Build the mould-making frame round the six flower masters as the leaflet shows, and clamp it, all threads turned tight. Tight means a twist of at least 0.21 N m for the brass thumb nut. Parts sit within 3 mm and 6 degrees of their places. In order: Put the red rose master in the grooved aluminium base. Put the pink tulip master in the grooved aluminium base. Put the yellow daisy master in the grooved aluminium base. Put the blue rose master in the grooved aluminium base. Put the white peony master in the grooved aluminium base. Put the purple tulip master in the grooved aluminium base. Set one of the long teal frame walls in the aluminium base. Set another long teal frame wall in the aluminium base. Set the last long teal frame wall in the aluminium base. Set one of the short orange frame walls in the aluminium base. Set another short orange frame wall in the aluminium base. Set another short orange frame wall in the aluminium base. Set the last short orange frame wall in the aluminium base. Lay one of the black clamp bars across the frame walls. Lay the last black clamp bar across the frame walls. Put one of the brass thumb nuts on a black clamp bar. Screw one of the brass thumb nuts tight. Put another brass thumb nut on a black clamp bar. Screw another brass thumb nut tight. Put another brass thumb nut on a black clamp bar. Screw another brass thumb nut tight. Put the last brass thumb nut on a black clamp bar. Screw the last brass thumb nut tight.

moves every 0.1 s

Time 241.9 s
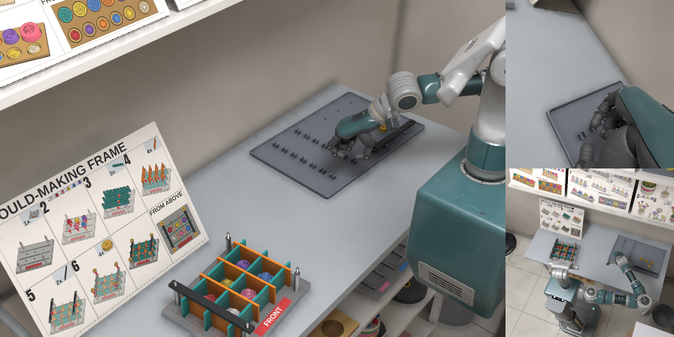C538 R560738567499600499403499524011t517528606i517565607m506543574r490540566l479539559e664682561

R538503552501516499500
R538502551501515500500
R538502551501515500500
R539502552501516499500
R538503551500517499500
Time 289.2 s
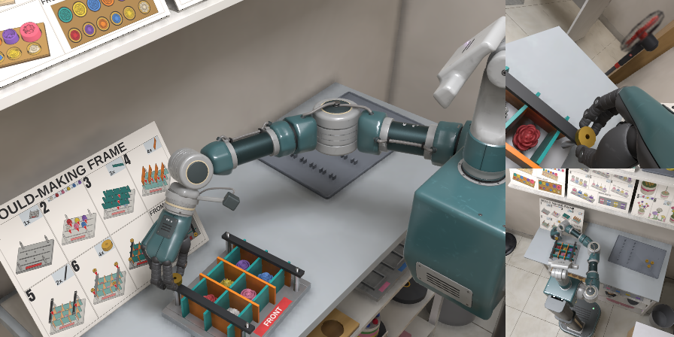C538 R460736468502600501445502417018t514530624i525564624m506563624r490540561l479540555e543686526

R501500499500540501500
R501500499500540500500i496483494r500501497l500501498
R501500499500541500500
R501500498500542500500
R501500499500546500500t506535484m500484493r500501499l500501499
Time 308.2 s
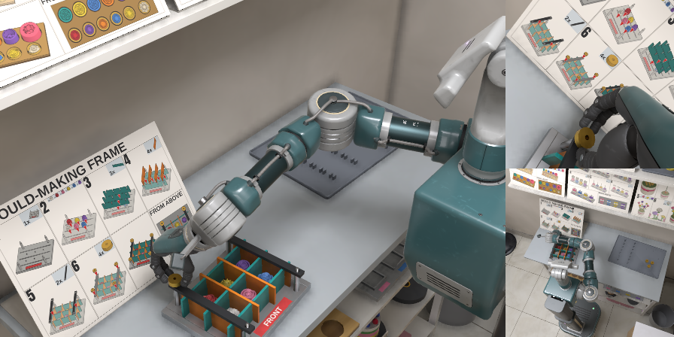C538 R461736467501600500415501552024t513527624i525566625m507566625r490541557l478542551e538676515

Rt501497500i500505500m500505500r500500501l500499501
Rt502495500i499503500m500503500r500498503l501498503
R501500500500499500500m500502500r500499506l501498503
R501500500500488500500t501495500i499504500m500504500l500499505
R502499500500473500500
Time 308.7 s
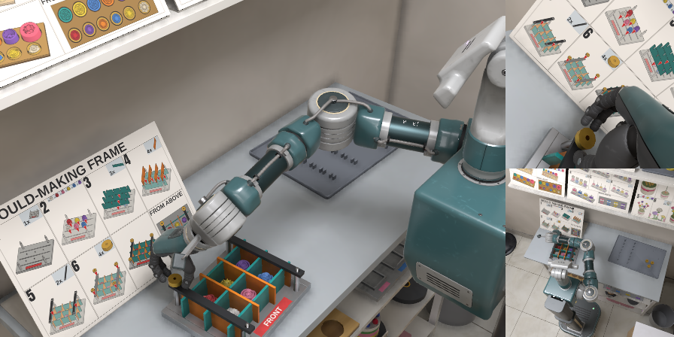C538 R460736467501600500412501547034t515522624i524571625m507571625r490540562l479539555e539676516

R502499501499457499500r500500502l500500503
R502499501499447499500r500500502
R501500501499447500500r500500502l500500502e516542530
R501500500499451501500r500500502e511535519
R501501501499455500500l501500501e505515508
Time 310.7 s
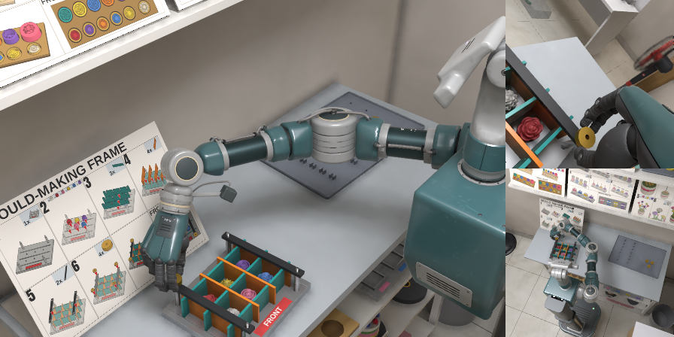C538 R460736468500600500468500405023t515528625i524566626m507566626r491540566l478539560e541689521

Rt500504499i500496499m500498499
Rt502519493i498489496m499491495r499501498l501500498
R501500500500501500500t504532486i497484493m499485492r500500497
R501500500501512500500t504537483i497481493m499483492r500500497l501500497
R500500499501525500500t504537483i497480493m499482492r500500497
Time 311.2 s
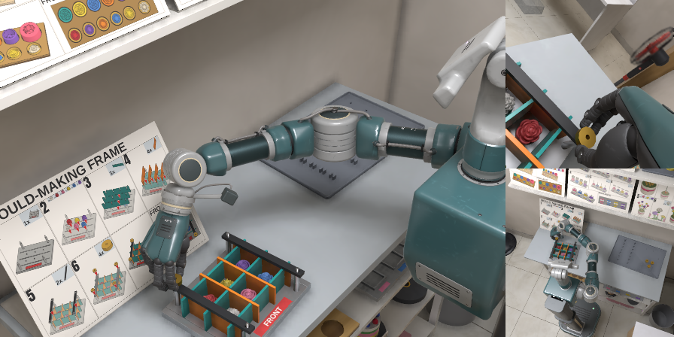C538 R460736468501600500458501409019t515530624i524564625m506564625r490540563l479539557e541689522

R500500499501535500500r500500497l501500497e510484523
R500500499501539500500r500500497
R500500499501540500500m501484493r500500497l500500498
R501501499500541501500t504534484i497481493m501485493r500501497l500500498
R501500499500542501500t504533485i498482493m501486493l500500498
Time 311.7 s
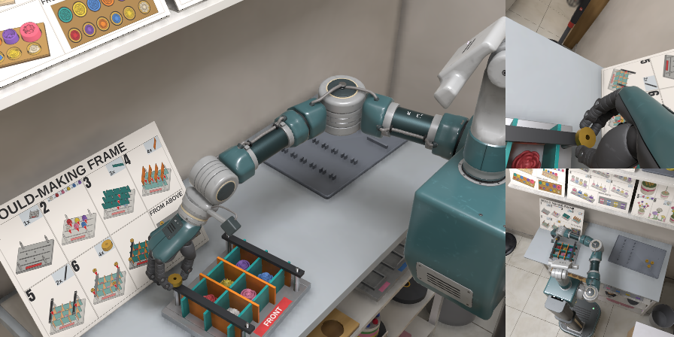C538 R461736467501600501410501457018t515530624i524564625m506564625r491540558l479539553e545677530

R501500499500544500500t504532486i498483494m500486494l500501498
R500500498500549500500t504531487r499501499
R500500498501554500500
R500499498501550500500t505530488i496485495r499501499l500501499
R500499499501541500500t505524491i497488496m499488495r500501499
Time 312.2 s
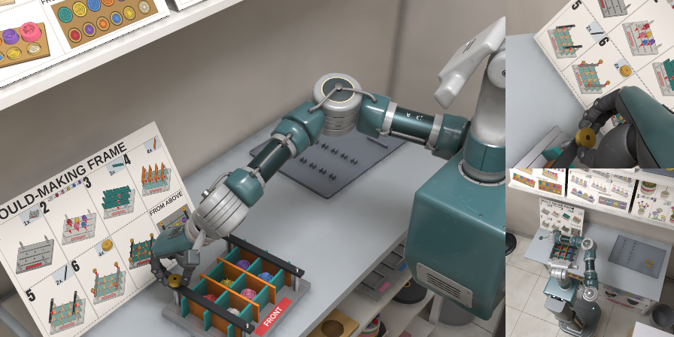C538 R460736467502600500408502539018t512530624i524563625m507564625r490542557l478541551e540669518

R500499499500525500500t502510498i499496499m500495499
R501499499500511500500t501500500i501501500m500501500r500499501l500499501
Rt501500500i501502500r500499501
Rt501500500i500502500m500502500
Rt501499500i500503500m500502500
Rt501495500i500505500m500505500r500500501
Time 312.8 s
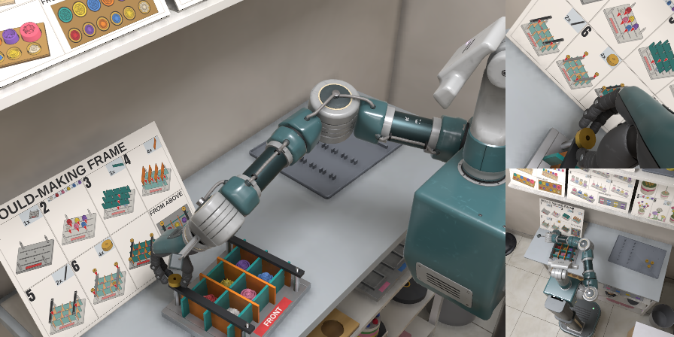C538 R460736467502600500415501553024t512527624i525565625m506567626r490541557l478540552e538670512

Rt502495500i499504500r500500502l501499504
Rt502497500m500502500r500499506l501499503
Rt502500500i499501500
R501500500500498500500t501499500i499502500m500501500r500499503l500500502
R501499500500487500500t500497500i500504500m500503500r500500502
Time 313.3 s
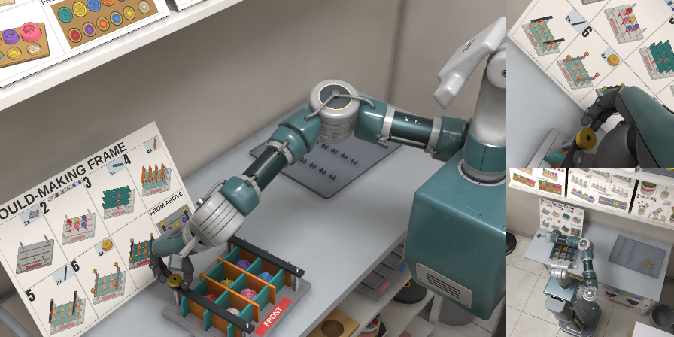C538 R460736467502600500415502552032t515523624i524570625m506571626r490540563l479539556e538670512

R501499501500473500500t500497500i500504500r500500502
R502499501499458499500r500500502l501500502
R502500501499449499500
R501500501499448500500l500500502
R501500500499451501500r500501501
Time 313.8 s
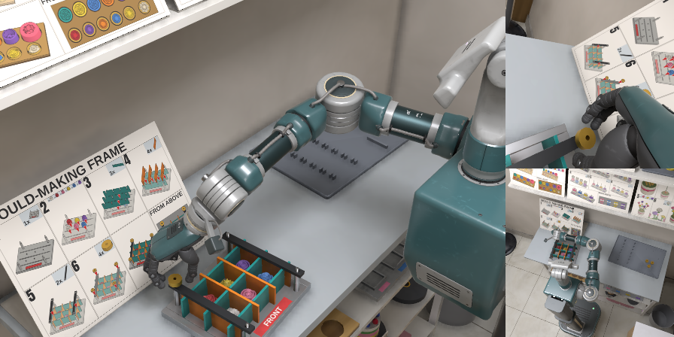C538 R461736467503600501401503484038t515520624i524574625m506574626r490540565l479539559e543674527

R501499500499454500500l500500501e507548513
R500499500499456500500
R501502501499457499500
R500500499499458500500t500502500i500499500m500499500e493512482
R501500498499460500500t501508499i499496500m500496499r500500499l500500499e490503476
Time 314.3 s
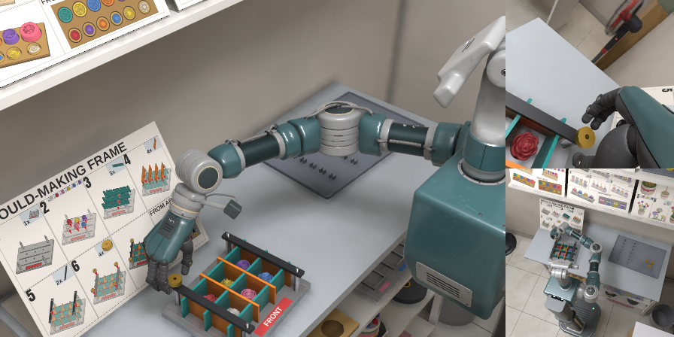C538 R460736468502600501441502419038t515520624i524574625m506573626r490540566l479539559e543690526

R501499499499468500500t500502500i500499500m500499500l501500500e488495475
R501499499499482500500i500499500m500499500r500499500
R501499500500494501500l500500501
hold
hold
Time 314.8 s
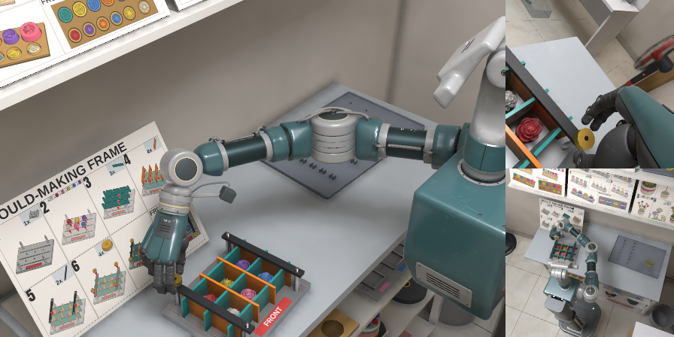C538 R460736467500600500468500405034t515523624i524572625m506571625r490540566l479539560e541689520

Rt500504500i500495500m500496500r500501500
Rt500510500i500490500m500490500
Rt500504500i500498500m500498500
Rt501514496i499495498m499495497r500500498l500500498
Rt503527490i498489496m499489495r500500497l501500497
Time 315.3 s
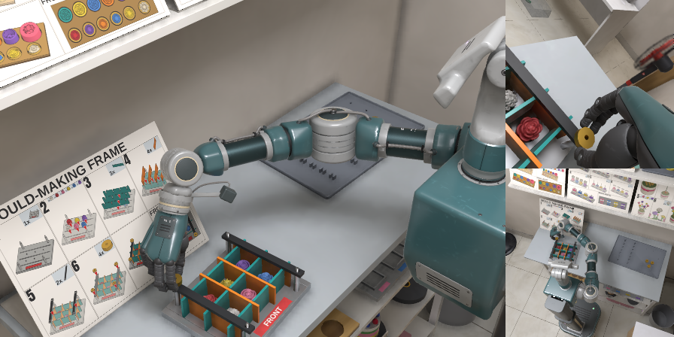C538 R460736468500600500467500405023t515528624i524566625m506566625r490540566l478539559e541689520

Rt504536483i498482493m499483492
R501500498500505500500m500485494r500500497l501501497
R502500499500518500500t505535484i497481493m500484493r500500497
R502500500500531500500m500485494l500500498
R502500500500538500500r500500497l500500498e509481523
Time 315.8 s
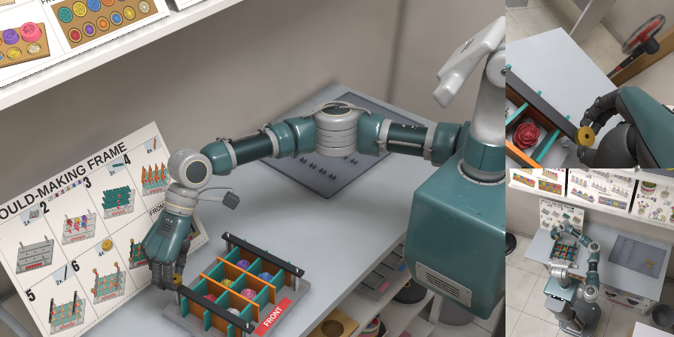C538 R460736468501600500447501415018t513531623i524565624m506564624r490540561l479540555e543688526

R502500500500540500500l500500498
R502500499501540500500
R502500498500541500500t507535484m499484493r499501498l500501498
R502500498500542500500
R501500498501546500500
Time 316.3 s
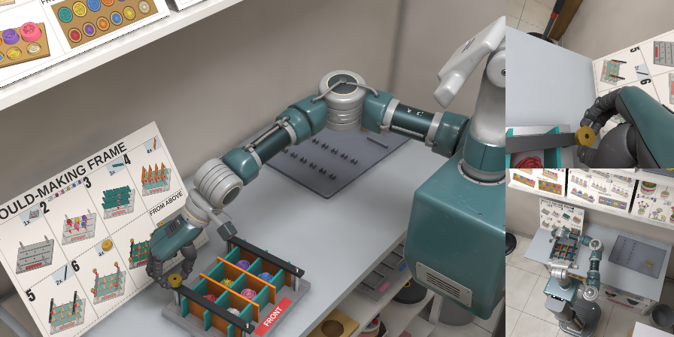C538 R461736468502600499404502471018t513531623i524565625m506564624r490541558l479541552e544673529

R501500498501552500500t508534484r500501499l500501499
R500499498501553501500
R500499498501546501500
R500499498501533500500t503521493i498489497m500492497
R500499499501517500500t500502500i500499500m500499500
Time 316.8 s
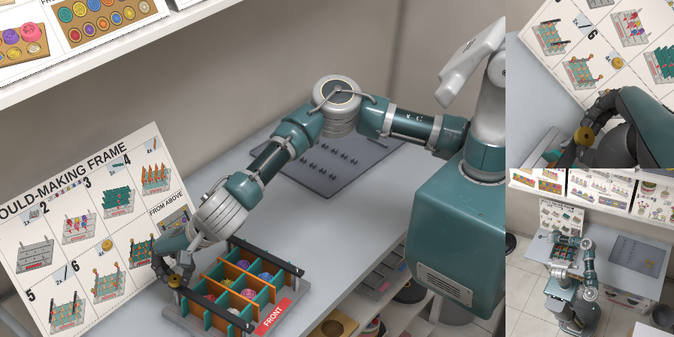C538 R461736467501600499413502549019t514530624i524565625m506563624r490542557l478542551e539669515

R500499499t499500500i500501500m500501500e498559502
Rt500499500i500502500m500501500
Rt500500499i500502500m500502500e499559508
Rt500499499i500503500m500503500e501573509
Rt500498499m500502499
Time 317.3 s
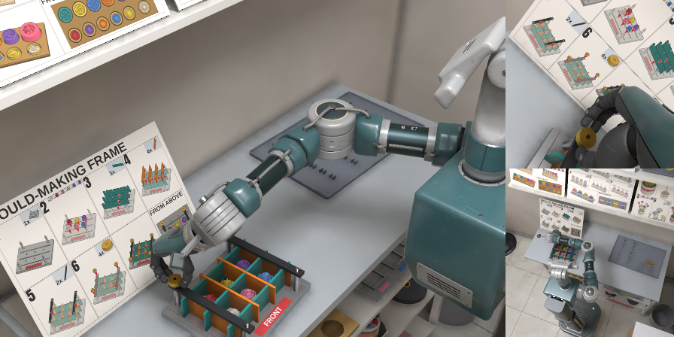C538 R461736467502600499415502552025t514528624i524568625m506568625r490542557l478542551e538685516

Rt500498500i500500499
R502500499500494500500t500493500i500503500m500505500r500499502l500499501
R501499500500481500500t501494501i500504501l501497503
R501499501500466500500i500504501r500499506l501498505
R501499501499453499500m500502501r500499504l500499503
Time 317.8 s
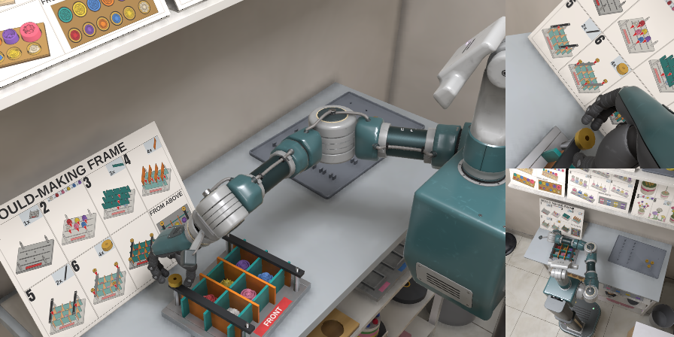C538 R460736467502600500405502530037t514520624i524573625m506573625r490540560l479539554e541688521

R502500501499447499500i500501500l500500502e514499530
R501500501499450500500r500500502l500500502e512488524
R501499501499454501500r500500502
R500499500499457501500r500500502e504502506
R500500500499457500500r500500502l501500502
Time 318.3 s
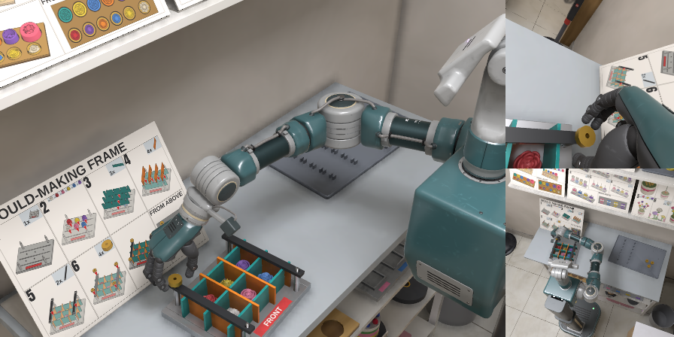C538 R461736468502600501415502448039t515520624i524574625m506574626r490540564l478539558e545687531

R500499499499457500500t500501500i500499500m500498500r500500502
R501500498499458500500t501504500i500498500e489509478
R501500499499462500500t500501500i500499500m500499500l500500501
R501498500500473500500t501505499i500498499m500497499e490498477
Rt500501500i500499500m500499500
